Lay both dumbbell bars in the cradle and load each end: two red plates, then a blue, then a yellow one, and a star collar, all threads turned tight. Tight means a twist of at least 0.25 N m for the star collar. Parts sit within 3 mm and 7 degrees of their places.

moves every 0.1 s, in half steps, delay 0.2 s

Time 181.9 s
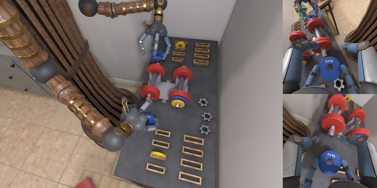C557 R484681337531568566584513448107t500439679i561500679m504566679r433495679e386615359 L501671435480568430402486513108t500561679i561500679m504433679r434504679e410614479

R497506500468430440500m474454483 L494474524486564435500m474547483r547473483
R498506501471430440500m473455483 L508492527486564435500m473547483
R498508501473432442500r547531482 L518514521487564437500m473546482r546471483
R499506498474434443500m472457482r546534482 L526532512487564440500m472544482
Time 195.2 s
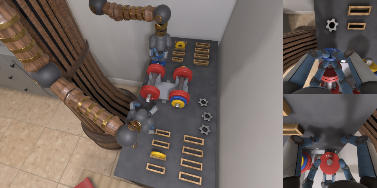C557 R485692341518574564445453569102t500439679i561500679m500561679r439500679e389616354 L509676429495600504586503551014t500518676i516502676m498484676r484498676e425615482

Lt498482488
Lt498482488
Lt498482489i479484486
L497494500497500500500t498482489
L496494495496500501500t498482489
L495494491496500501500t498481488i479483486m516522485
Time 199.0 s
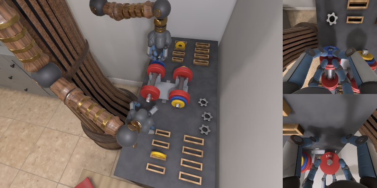C557 R485692341518574564445453569102t500439679i561500679m500561679r439500679e389616354 L507668423494600501586505551030t500525679i524500678m500475679r476500679e427616480

L502498520493498501500t500509500i509500500m500492500r491500500
L507502539486498502500t500509500i510500500m500491500r490500500
L513520558471498504500t500507500
L514542565460498506500
L509572553454500506500
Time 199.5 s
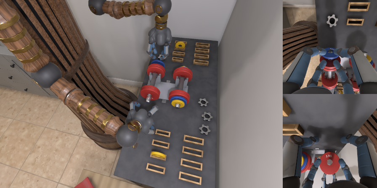C557 R485692340518574564445453569102t500439679i561500679m500561679r439500679e389616354 L509668428493599493585510551045t500533679i532500678m500468679r468500679e425615482

L505592530454502503500
L502580514466502501500
L501552504479500500500
L500524500
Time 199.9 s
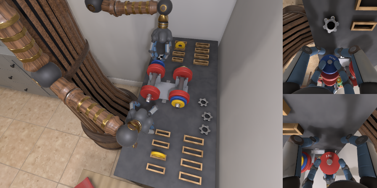C557 R485692341518574564445453569102t500439679i561500679m500561679r439500679e389616354 L511684436488592462585529544049t500535679i535500679m500466679r465500679e419614488

L497508500
L496500501499500498500
hold
hold
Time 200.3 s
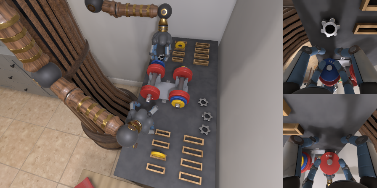C557 R485692341518574564445453569102t500439679i561500679m500561679r439500679e389616354 L511689436488589457585532542050t500535679i535500679m500466679r465500679e418614488

L498498494
L495498486
L492500473
L490500464
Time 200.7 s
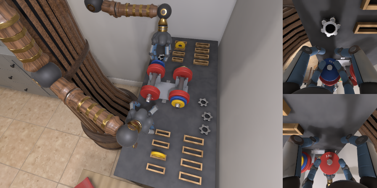C557 R485692341518574564445453569102t500439679i561500679m500561679r439500679e389616354 L511689435488589456585532542050t500535679i535500679m500466679r465500679e418614488

L488498462
L487498464
L490498474m500499500
L493500483
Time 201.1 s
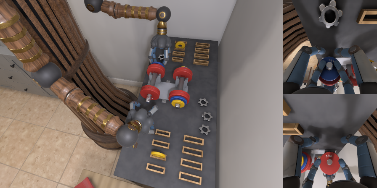C557 R485692341518574564445453569102t500439679i561500679m500561679r439500679e389616354 L509689428488589456585532542049t500535679i535500679m500466679r466500679e418614488

L496500490
Lm499498501r498499501
hold
Lm498497501
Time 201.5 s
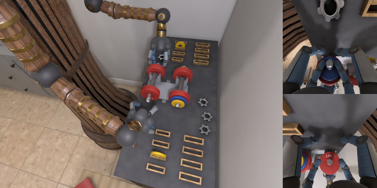C557 R485692341518574564445453569102t500439679i561500679m500561679r439500679e389616354 L508689425488589456585532542049t500535679i535500679m502467678r467501678e418614488

L497500500t500503500i503500500m497494501r494498501
L501500510t500508500i509500500m497487501r487498501
L504498523t500514500i514500500m497479500r479498500
L514494546504500499500t500517500i517500500m499474499r475499499
L527490570509500498500t500518500i518500500m501481499r482501499
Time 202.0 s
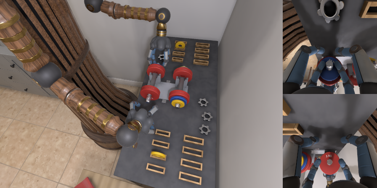C557 R485692341518574564445453569102t500439679i561500679m500561679r439500679e389616354 L508689426488589456585532542061t500540679i539500678m499459679r460499679e418614488

L544480581517502495500t500517500i519500500m502485500r485501500
L557472583526502493500t500514500i515500500m501491500r490501500
L565466584532500491500
L571466584536500490500r497500500
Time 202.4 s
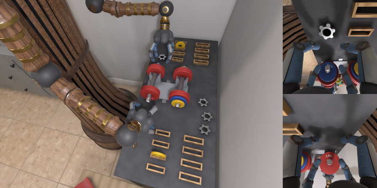C557 R485692341518574564445453569102t500439679i561500679m500561679r439500679e389616354 L516686441490593464586526544106t500562679i561500679m500436678r437500679e420615486

L574474587539498490500
L575486588540496491500
L575494588539496490500
L574498587539498490500
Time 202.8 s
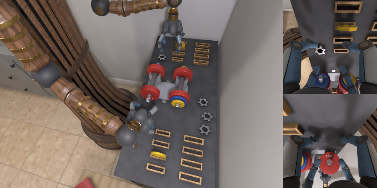C557 R485692341518574564445453569102t500439679i561500679m500561679r439500679e389616354 L532681461497599488587508549116t500568679i567500679m500432678r433500678e429616479

L568510584539498490500
L561524572536500490500
L542540551526502490500
L522548528516504494500
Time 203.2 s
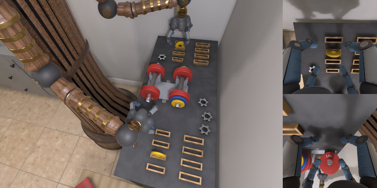C557 R485692341518574564445453569102t500439679i561500679m500561679r439500679e389616354 L548682480503599515586490550116t500568679i567500679m500432678r433500679e440615470

L508540512
L501524504
L498510501
L497502500502500499500
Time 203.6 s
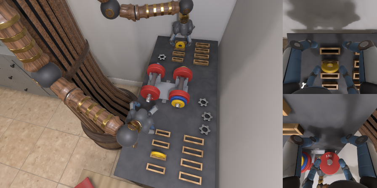C557 R485692341518574564445453569102t500439679i561500679m500561679r439500679e389616354 L553691485506597524586483547116t500568679i567500679m500432678r432500679e444614467

hold
hold
L500502500t500497500i497500500m500503500r503500500
L499504498t500491500i492500500m500508500r508500500
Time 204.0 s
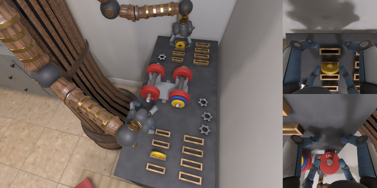C557 R485692341518574564445453569102t500439679i561500679m500561679r439500679e389616354 L553692485507597525586482547116t500568679i567500679m500432678r432500679e444615467

L499504498t500488500i488500500m500512500r512500500
Lt500488500i488500500m500512500r512500500
Lt500499500i498500500m500502500r502500500
L497498500t500498499i495500499m500506499r506499499
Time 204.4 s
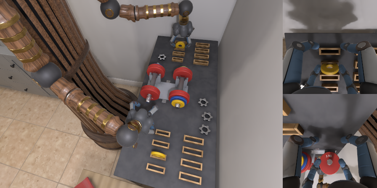C557 R485692341518574564445453569102t500439679i561500679m500561679r439500679e389616354 L553693485507597525586482547096t500556679i557500679m500441679r441501679e444614467

L497498497t500494498i489500497m499514497r514499497
Lt500488496i483500495m499520495r520499495
L497498497
L497498497t500496499i494500498m497515496r515497496
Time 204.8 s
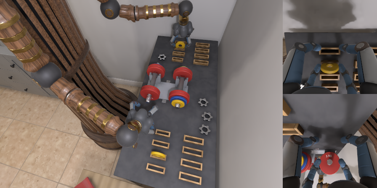C557 R485692341518574564445453569102t500439679i561500679m500561679r439500679e389616354 L553693485507597525586482547089t500552678i549500677m503444678r444503678e444615467

Lt500501501i502500501m496511497r510495497
Lt500507504i512500505m496501502r500496502
Lm495501502r500495502
Lm494502501r501494501
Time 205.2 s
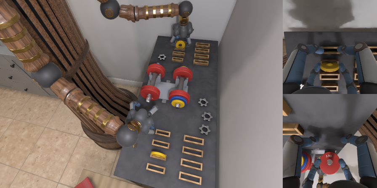C557 R485692341518574564445453569102t500439679i561500679m500561679r439500679e389616354 L553693484507597525586482547080t500547676i542500675m505447677r448505678e444615467

Lm493504500r503493500
Lm493505499r504493499
L497494500m493506499r505493499
L497486500m494507499r507493499
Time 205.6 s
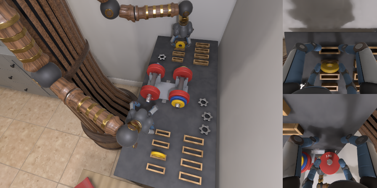C557 R485692341518574564445453569102t500439679i561500679m500561679r439500679e389616354 L553693484507597525586482547089t500552679i552500679m502444680r444502680e444615467

L499474498m494509498r508493498
L499460498m494510498r510494498
L492452494m494511498
L481452485m493512497r512494497
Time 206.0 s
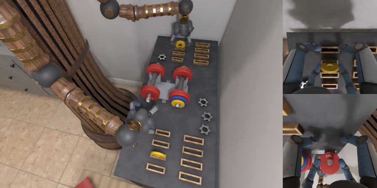C557 R485692341518574564445453569102t500439679i561500679m500561679r439500679e389616354 L553689484507597525586482547090t500552679i552500679m501443680r442501680e444615468

L462462459m493512497r513493497
L440474435m493513497
L424486420m493514496r514493496
L418494412r515492496
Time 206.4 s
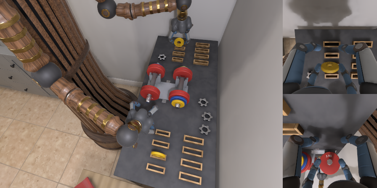C557 R485692341518574564445453569102t500439679i561500679m500561679r439500679e389616354 L547681478507597525586481547089t500552679i552500679m501444680r443501680e439615470

L414496408m492515496r516492496e463500540
L414496408m491515496r516492496e472498538
L417496408m491516496r517491495
L421498413m491516495
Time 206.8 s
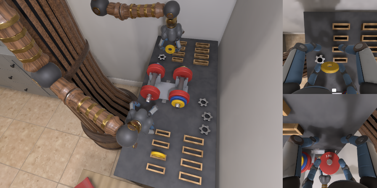C557 R485692341518574564445453569102t500439679i561500679m500561679r439500679e389616354 L529679459508596526586480547088t500552679i552500679m502444680r444502680e428616480

L434504422m490517495r518490495
L449510436m490518495r518490495
L470512457m489518495r519490495
L487510477r519489495
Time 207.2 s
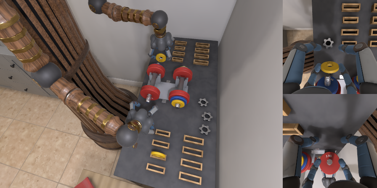C557 R485692341518574564445453569102t500439679i561500679m500561679r439500679e389616354 L514680441508596526586480547088t500552679i552500679m502445679r444502679e424615485

Lm488519494r520489494
L499500498r520488494
Lm487520494r521488494
hold
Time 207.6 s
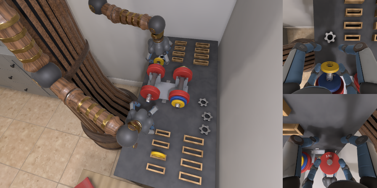C557 R485692341518574564445453569102t500439679i561500679m500561679r439500679e389616354 L511682436507596526586481547088t500552679i552500679m502445679r445502679e425615484

Lm487521494r522487494
Lm486521493r522487493
L497498497m486522493r523486493
L498500494
L495500491m485523493r524486493
L494498487r524485492
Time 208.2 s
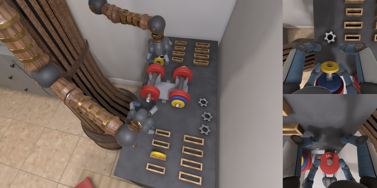C557 R485692341518574564445453569102t500439679i561500679m500561679r439500679e389616354 L511682436507597525586482547088t500552679i552500679m502445679r445502679e425615483

L494498487m484524492
L495498488r525485492
L496498493m484525492r525484492
Lm483525492r526484492
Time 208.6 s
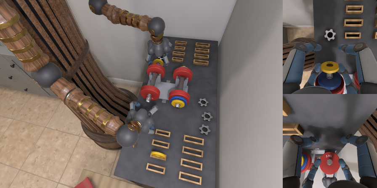C557 R485692341518574564445453569102t500439679i561500679m500561679r439500679e389616354 L510682434507596525586481547088t500552679i552500679m502445679r445502679e425615482

Lm483526491r526484491
Lr527483491
Lm482527491
L499498498r527483490
L498498494m481528490r528482490
L495496491
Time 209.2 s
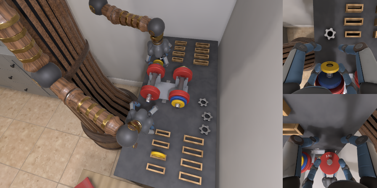C557 R485692341518574564445453569102t500439679i561500679m500561679r439500679e389616354 L510682433507596525586481547088t500552679i552500679m502445679r445502679e425615482

L495496488r529482490
L496498490m480529490
Lm480529489r529481489
L497498500m480530489r529481489
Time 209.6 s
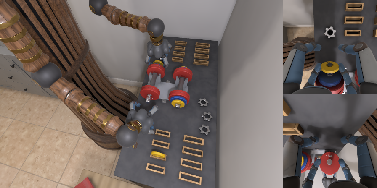C557 R485692341518574564445453569102t500439679i561500679m500561679r439500679e389616354 L509682431507596525586481547088t500552679i552500679m502445679r445502679e426615481

Lm479531489r530480489
hold
Lt500503500i503500500m479529489r528479489
Lt500508500i509500500m478523490r522479490
Lt500513500i514500500m478516492r515478492
Lt500517500i517500500m477509493r508478494
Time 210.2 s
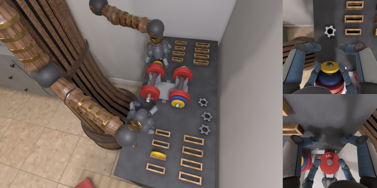C557 R485692341518574564445453569102t500439679i561500679m500561679r439500679e389616354 L509682430507596525586481547088t500553679i552500679m502445679r446502679e426616481

Lt500518500i518500500m478502495r500479496
Lm481501496r499482497
Lm483500497r499484497
Lm484500497r499485497
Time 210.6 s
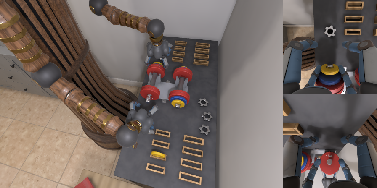C557 R485692341518574564445453569102t500439679i561500679m500561679r439500679e389616354 L509682431507597525586482547118t500574679i572500679m494436678r436494678e426615481

Lm485498498r498489499
Lm487497499r497491500
Lm489496500r495493500
Lm491494500r494494500
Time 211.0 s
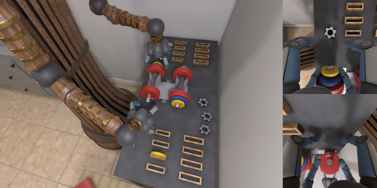C557 R485692341518574564445453569102t500439679i561500679m500561679r439500679e389616354 L509682431507597525586482547125t500577679i577500679m491433677r432491677e426615481

Lm492493500r493495500
Lm494492500r492497500
Lm495491500r491498500
Lm497490500r491499500
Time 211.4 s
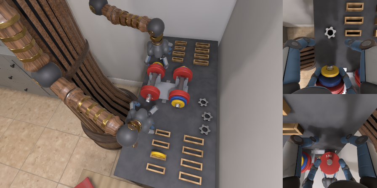C557 R485692341518574564445453569102t500439679i561500679m500561679r439500679e389616354 L509682431507597525586482547127t500577679i577500679m490430678r430491678e426615481

Lm498490499r492500500
Lm499491499r494501500
Lm499491499r496501500
Lm499493499r498499500
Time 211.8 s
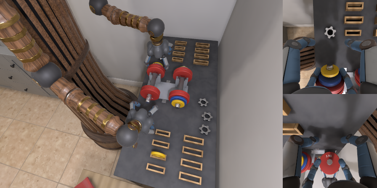C557 R485692341518574564445453569102t500439679i561500679m500561679r439500679e389616354 L509682431507597525586482547132t500577679i577500679m492426679r423492679e426615481

Lm500495500r499500500
Lm501498500r500501500
Lm502500500r501501500
Lm503502500r501502500
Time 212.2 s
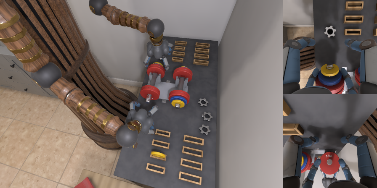C557 R485692341518574564445453569102t500439679i561500679m500561679r439500679e389616354 L509682430507597525586482547140t500577679i577500679m494418678r419494679e426616481

Lm503502500r502503500
R498498501t500497499i502500500m500503500r497500500 L498496501m504503500r502504500
R494492500 L498488504m503504500r502503500
R489484496t500498500 L499478508
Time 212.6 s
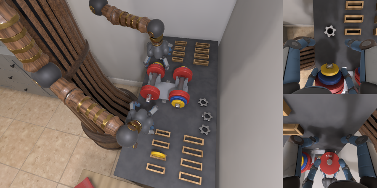C557 R485692341518574564445453569102t500439679i561500679m500561679r439500679e389616354 L509682430507597525586482547139t500577679i577500679m498419679r421498679e426616481

R481470490 L493454517498500501500
R470460487498500501500 L483436526494500502500
R454458484494500502500 L462442544489500502500r501500500
R437464483487498503500 L442460564486500505500
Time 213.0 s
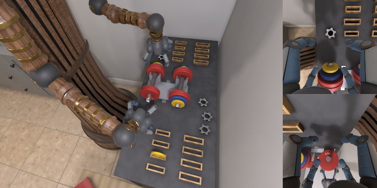C557 R482688339518575564445453570108t500436679i563500678m500563678r436500679e387616355 L509675432506597524586483547136t500577679i577500679m500422679r422500679e425615482

R415472485476498505500 L427478580484500506500
R397478486467498508500 L419492587483500505500
R389482486461498510500 L416500590481500506500
R388484481460500512500e393464533 L416504590481500506500
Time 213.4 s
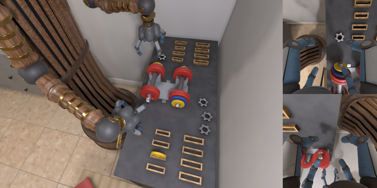C557 R467681335515584553446462575107t500436679i563500678m500563678r436500679e375614358 L496667446504599513587490549136t500578679i577500679m500422679r422500679e414612497

R388486481460500512500e393456533 L419510587481500506500
R389488483460500512500e392448531 L421516586481498506500
R392488483462500512500e395442529 L422520581481498506500
R400488484464502510500e407442528 L428518576483500505500
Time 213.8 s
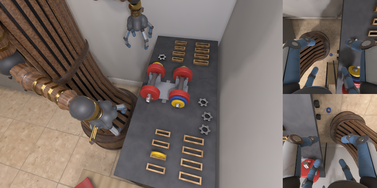C557 R442678330508597525449483584108t500436679i563500678m500564678r436500679e351606365 L478669464500600498587501549136t500578679i577500679m500422679r422500679e392600517

R426492485473502508500e433452521 L447514557487500503500e445440540
R452496491484500506500e459468514 L468510536493500504500e470462526
R480498496493500504500e481486506 L486506515
hold
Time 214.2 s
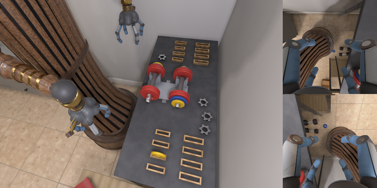C557 R422675326501600502450499587108t500436679i563500678m500564678r436500679e331594371 L464672479497599487587509549136t500578679i577500679m500422679r423500679e374585529

R503502497
hold
hold
hold
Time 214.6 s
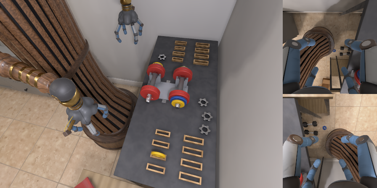C557 R421675326500600500450500587108t500436679i563500678m500564678r436500679e329592372 L463673480496599487587510549136t500578679i577500679m500422679r423500679e373583530

hold
R502502499 L502500499
hold
hold
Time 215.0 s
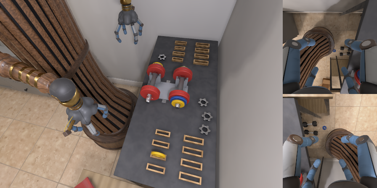C557 R421675326500600500450500587108t500436679i563500678m500564678r436500679e329592372 L463673480496599487587510549136t500578679i577500679m500422679r423500679e373583530

L502500499
hold
R502502499 L500502500
R502506499 L500506500
R499512498e498512501 L502512499e497512500
R499520498e498522501 L502518499e497522500
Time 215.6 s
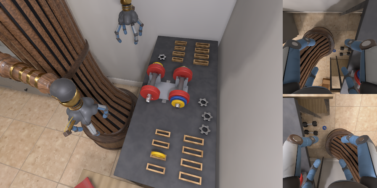C557 R421676326500600500450500587108t500436679i563500678m500564678r436500679e329592372 L463673480496599487587510549136t500578679i577500679m500422679r423500679e373583530

R502526499e500528500 L500524497e498528501
R502530499e500532500 L500530500e498530501
R500538500e500538500 L500538500e498536501
R500544500e500540500 L502544499e500540500
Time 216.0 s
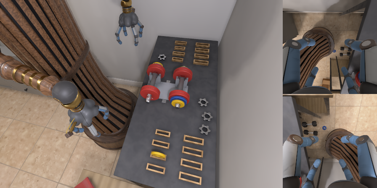C557 R421680326500600500450500587108t500436679i563500678m500564678r436500679e329596372 L463677480496599487587510549136t500578679i577500679m500422679r423500679e373587530

R502548499e500540500 L502548499e500540500
R502548499e500540500 L502548499e500540500
R500542500e500540500 L500542497e498540501
R500540500e499540498 L500538497e497540500
